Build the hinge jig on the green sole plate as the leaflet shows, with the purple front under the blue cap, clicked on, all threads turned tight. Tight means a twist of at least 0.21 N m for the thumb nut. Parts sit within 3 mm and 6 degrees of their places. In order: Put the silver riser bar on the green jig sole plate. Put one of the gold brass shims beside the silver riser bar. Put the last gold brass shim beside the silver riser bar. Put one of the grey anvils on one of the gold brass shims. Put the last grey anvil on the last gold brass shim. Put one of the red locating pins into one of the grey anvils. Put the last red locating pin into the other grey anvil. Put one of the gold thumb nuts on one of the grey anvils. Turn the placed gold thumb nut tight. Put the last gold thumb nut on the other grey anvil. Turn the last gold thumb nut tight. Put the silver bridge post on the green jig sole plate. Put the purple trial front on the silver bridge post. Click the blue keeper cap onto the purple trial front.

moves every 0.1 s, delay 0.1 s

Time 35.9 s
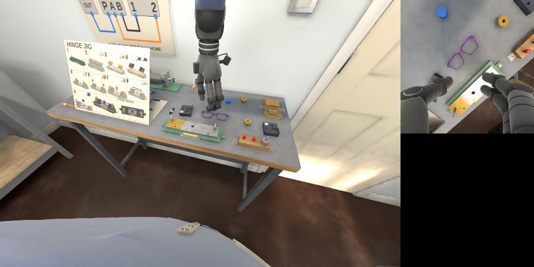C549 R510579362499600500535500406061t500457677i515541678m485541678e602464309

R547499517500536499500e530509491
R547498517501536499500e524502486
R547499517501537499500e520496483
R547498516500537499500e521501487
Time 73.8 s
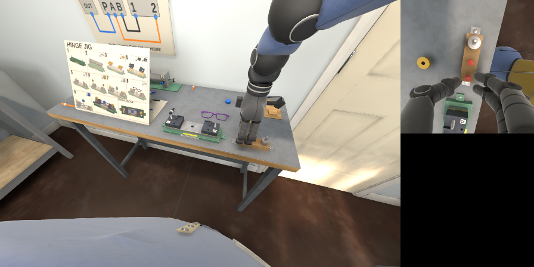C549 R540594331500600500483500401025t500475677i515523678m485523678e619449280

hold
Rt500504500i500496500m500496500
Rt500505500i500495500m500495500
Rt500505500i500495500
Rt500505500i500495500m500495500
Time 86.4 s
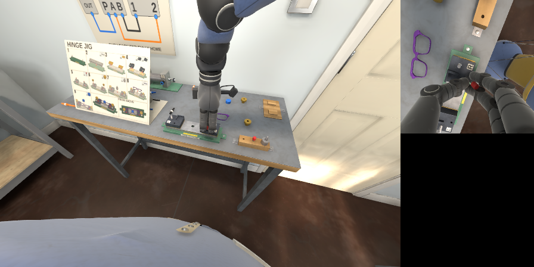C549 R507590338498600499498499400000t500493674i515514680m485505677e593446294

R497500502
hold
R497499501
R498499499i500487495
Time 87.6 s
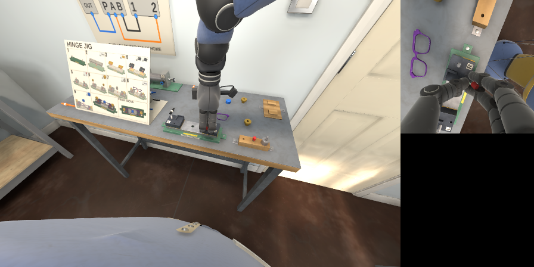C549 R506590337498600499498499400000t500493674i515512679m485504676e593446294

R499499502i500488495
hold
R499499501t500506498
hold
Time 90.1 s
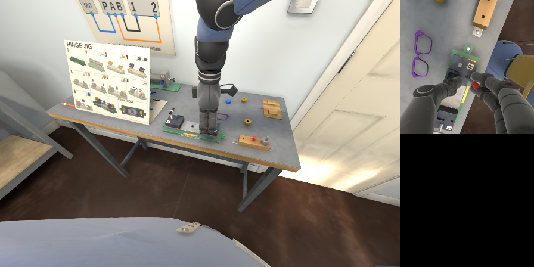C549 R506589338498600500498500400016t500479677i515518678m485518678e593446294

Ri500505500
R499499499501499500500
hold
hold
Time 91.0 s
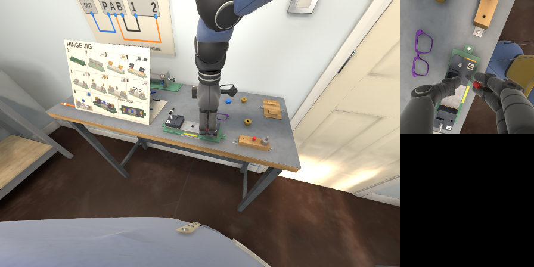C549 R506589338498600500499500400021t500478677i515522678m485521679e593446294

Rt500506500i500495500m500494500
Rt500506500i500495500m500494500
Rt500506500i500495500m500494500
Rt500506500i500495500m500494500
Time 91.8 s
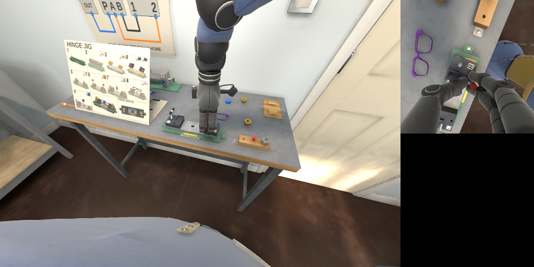C549 R506589338498600500499500400000t500491677i515511678m485508679e593446294

Rt500507497i500496498m500495498
Rt500511495i500494497m500492496
R498500500t500508496i500495498m500494497
Rt500508496i500495498m500494497
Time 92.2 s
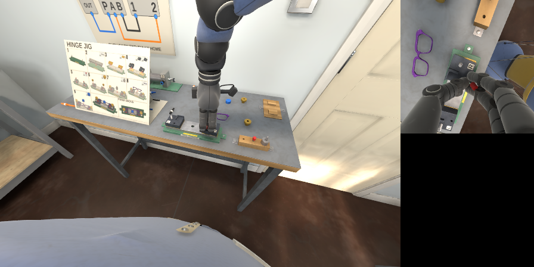C549 R506589338498600500499500400000t500494676i515508677m485506678e593446294

R498500500t500508496i500495498m500494497
R497500500t500509496i500494498m500493497
R497500499t500510495i500493497m500492496
R497500498
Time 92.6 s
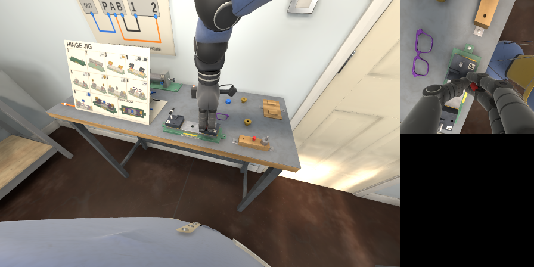C549 R506589338498600500499500400000t500494676i515507677m485505677e592446294

R497500497m500492497
R498499496
R500499496i500495498
R501500497
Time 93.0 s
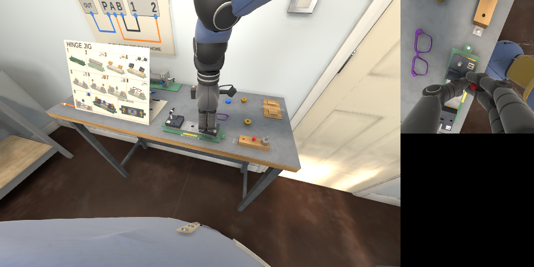C549 R506589337499600501499501400000t500494676i515506676m485505677e592446294

R502500498
R502500500e500499499
R501500501e499499500
R500500502e500502502
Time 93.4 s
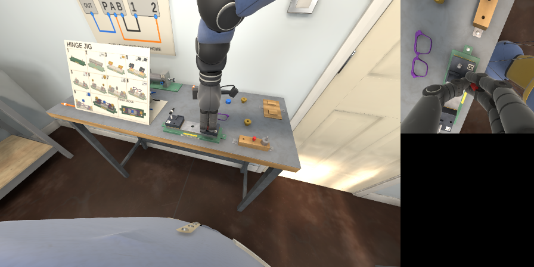C549 R507589338498600501499501400000t500495675i515505676m485505677e593445293

R499500503i500498500
R498500503i500499500m500491496
R496499502
R495499501t500509496i500499499m500492496
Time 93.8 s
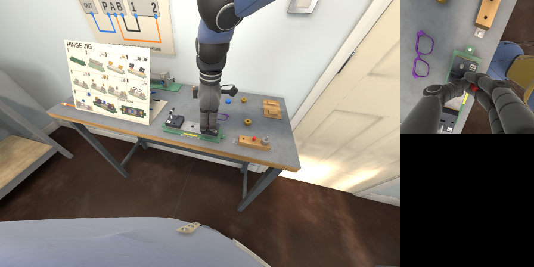C549 R507590339498600500499500400000t500496675i515503675m485505678e593446294

R495499499
R495499498t500505498i500502501m500494498
R495499497t500506497i500502501m500493497
R496499496t500507497i500501501m500492497
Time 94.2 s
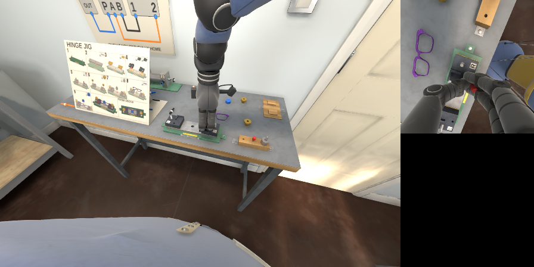C549 R506590339499600500499500400000t500496675i515501674m485506678e591446294

R497499495t500509496m500490496
R498499495
R499500496
R501500497t500510495
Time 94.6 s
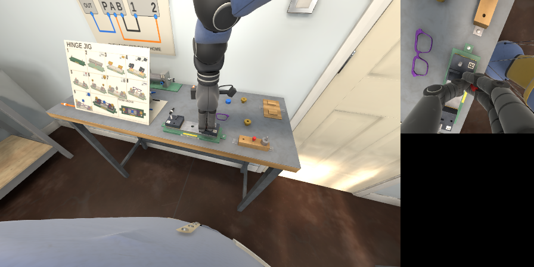C549 R506589338499600501499501400000t500495676i515499673m485506678e592445294

R501500498i500504502
R501500500
R500500501
R499500501i500501501m500490496
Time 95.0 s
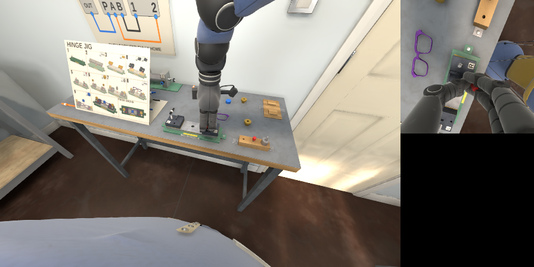C549 R506589338498600501499501400000t500496675i515501674m485506678e593445293

R498500500
R497500499
hold
hold
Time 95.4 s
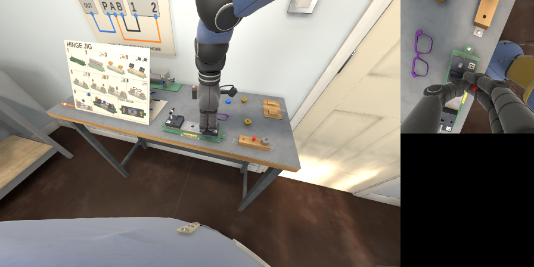C549 R506590338498600500499500400000t500496675i515500674m485506678e593446294

Rt500507497m500492497
Rt500502499m500497499
Rt500499500i500501500m500501500
Rt500498500i500503500m500502500
Rt500497500i500504501m500504500
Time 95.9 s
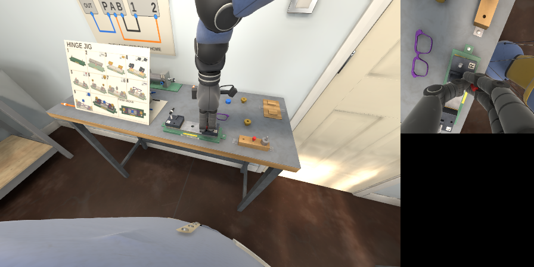C549 R506590338499600500499500400000t500495676i515500674m485506678e592446294

Rt500496500i500506501m500505500
Rt500488500i500518503m500511500
Rt500487500i500524504m500511500
Rt500489501i500527506m500511500
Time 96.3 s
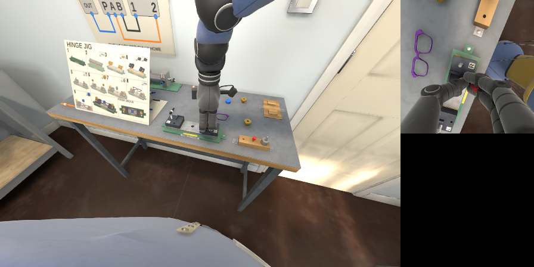C549 R506590338498600500499500400000t500490676i515503673m485511678e592446294

Ri500525506m500507500
Ri500510503m500502500
Ri500494500m500498500
R499499500i500489499
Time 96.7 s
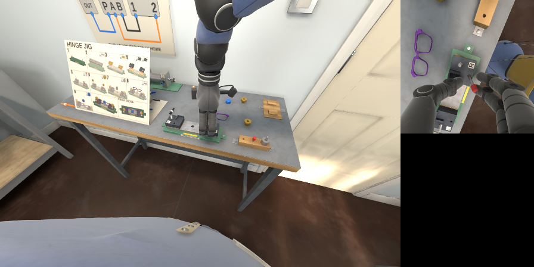C549 R506590338498600500499500400023t500480676i515530679m485522678e592446294

hold
R499498500
hold
R499497499
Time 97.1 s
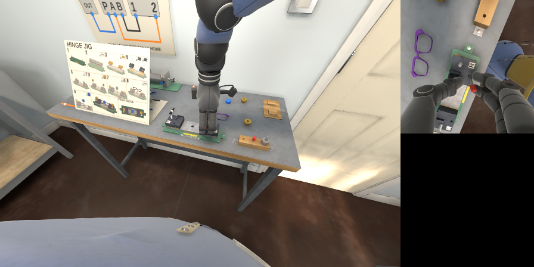C549 R506589338498600500499500400017t500480677i515519678m485519678e593446294

hold
hold
hold
Rt500508500
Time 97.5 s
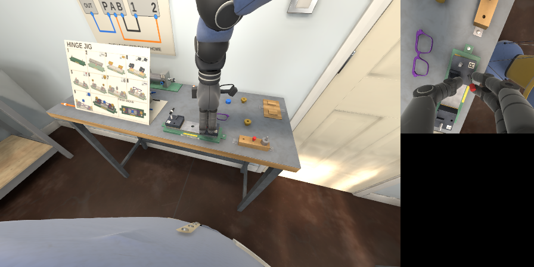C549 R506589338498600500499500400017t500480677i515519678m485519678e593445293

hold
hold
hold
hold
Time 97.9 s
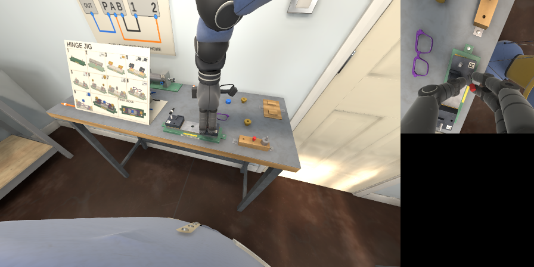C549 R506589338498600500499500400009t500487677i515519678m485519678e593445294

hold
hold
hold
hold
Rt500505498
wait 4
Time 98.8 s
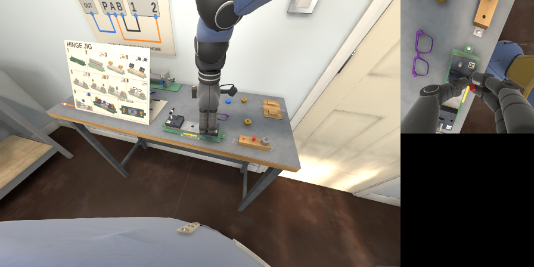C549 R506589338498600500499500400004t500492675i515519678m485519678e593445294

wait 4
R499498500
hold
R500497500
R500496500
R500496500
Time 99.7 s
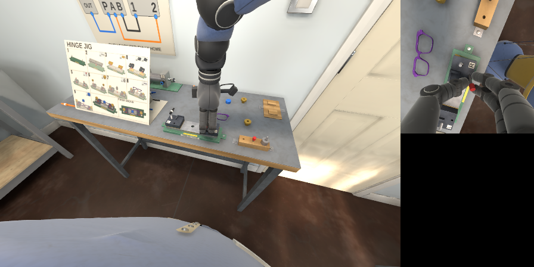C549 R506588338498600500499500400004t500492675i515519678m485519678e593445293

R500496500
R501496501
R501496501
hold
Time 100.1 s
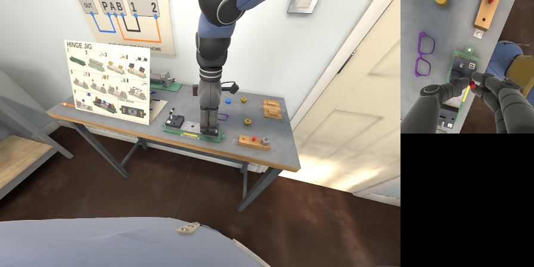C549 R507587338498600500499500400004t500492675i515519678m485519678e594445292

R499498500
R499498500
hold
hold
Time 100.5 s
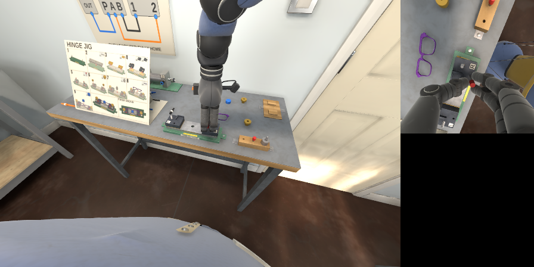C549 R507586339498600500499500400004t500492675i515519678m485519678e594445292

hold
R500499500
hold
R501500501
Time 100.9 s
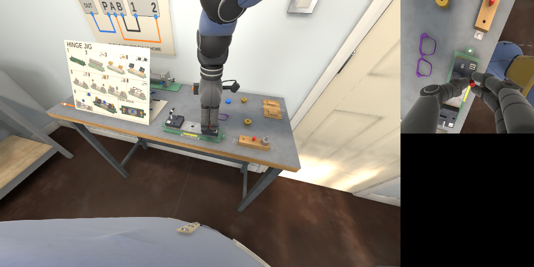C549 R508586339498600500499500400004t500492675i515519678m485519678e594445292

R501500501
R501500501
R501501501
hold
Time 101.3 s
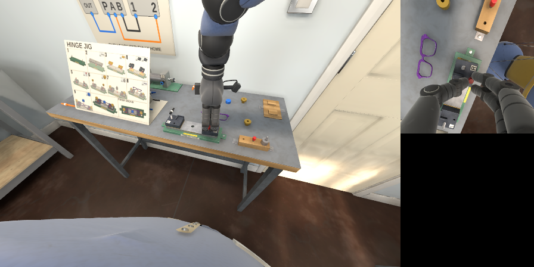C549 R508587339498600500499500400004t500492675i515519678m485519678e595445292

R500501500
R499501500e497500501
R499502500
hold
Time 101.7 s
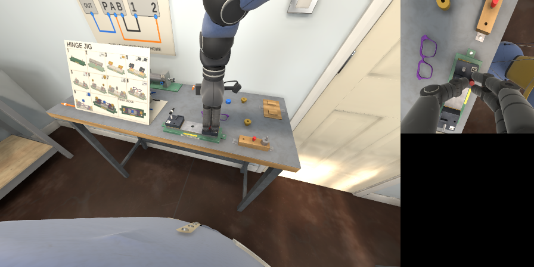C549 R509588340498600500499500400004t500492675i515519678m485519678e595445292

hold
hold
hold
R498499500
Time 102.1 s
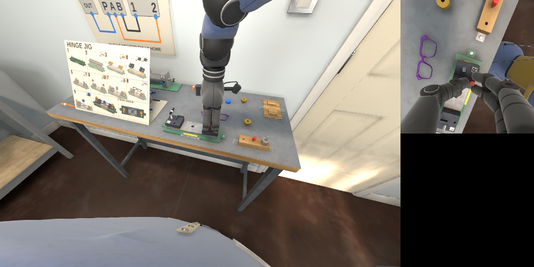C549 R509588340498600500499500400004t500492675i515519678m485519678e594445292

R498500501
R498501501
R498500501
R498500502
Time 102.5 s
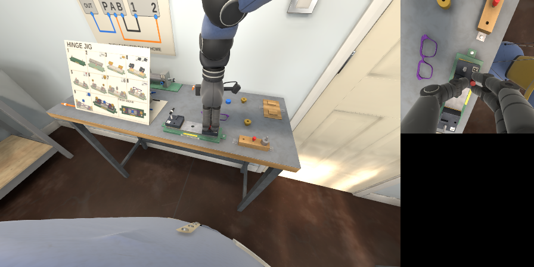C549 R509588340498600500499500400004t500492675i515519678m485519678e594445293

hold
hold
R499499500
hold
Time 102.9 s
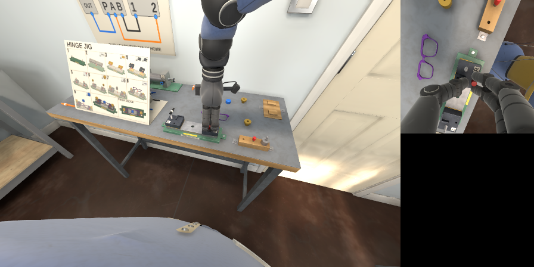C549 R509588341498600500499500400004t500492675i515519678m485519678e594445293

hold
R499499497
R498499495
R498499494t500499500i500501500m500501500
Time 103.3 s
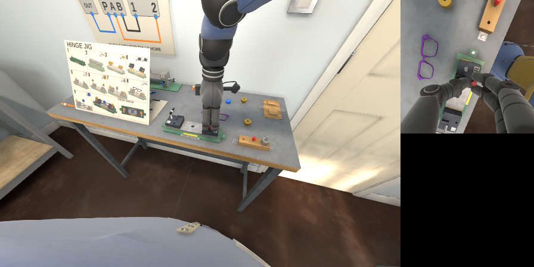C549 R509588341498600500499500400004t500492675i515519678m485519678e594445293

R497499494500500499500t500497500i500503500m500503500
R496498495t500487501i500508500m500508500
R495498496t500485501i500506500m500506500
R495499496t500487501i500502500m500502500
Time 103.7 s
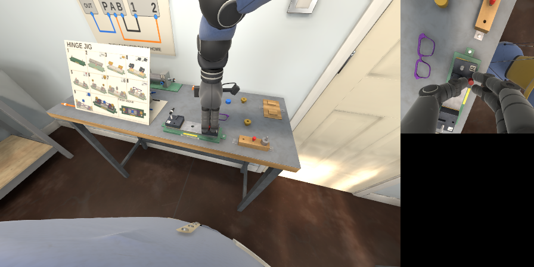C549 R508588339499600500499500400010t500489675i515521678m485522678e593445293

R495499496t500493501
hold
hold
R499499499
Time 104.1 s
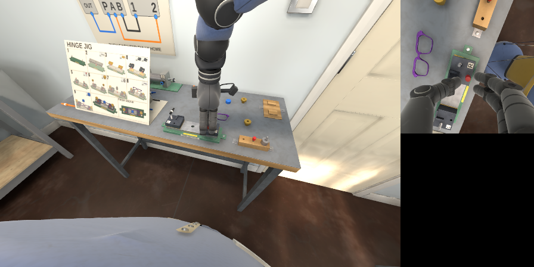C549 R506588337499600500499500400025t500476676i515524678m485524678e593445293

Rt500499500
Rt500504500i500496500m500496500
hold
Ri500495500m500495500
Rt500504500i500495500m500495500
Rt500504500i500495500m500495500
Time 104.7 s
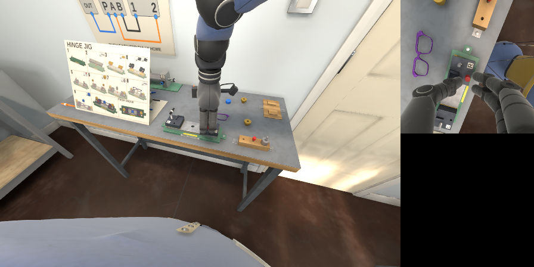C549 R506588337499600500499500400017t500479676i515519678m485520678e593445293

Rt500504500i500495500m500495500
Rt500504500i500495500m500495500
Rt500504500i500495500m500495500
Rt500504500i500495500m500495500
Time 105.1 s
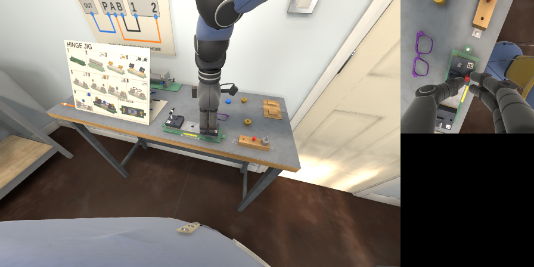C549 R506588337499600500499500400007t500484676i515514678m485514678e593445293

Rt500499500i500501500m500495500
Rt500499500i500501500m500495500
Rt500503499i500497499m500499499
Rt500508497i500493498m500497498
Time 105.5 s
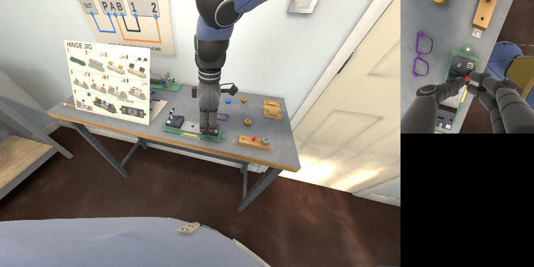C549 R506588337499600500499500400004t500484677i515514678m485509678e593445293

Rt500512496i500489497m500495497
Rt500511496i500489496
Ri500488495m500495498
Ri500487495
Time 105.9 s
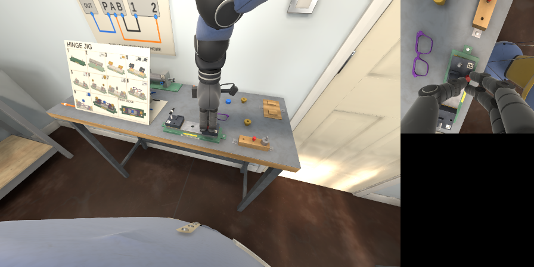C549 R507588337499600500499500400000t500489676i515514679m485505675e593445293

hold
hold
R498499500
R498498501
R498498501
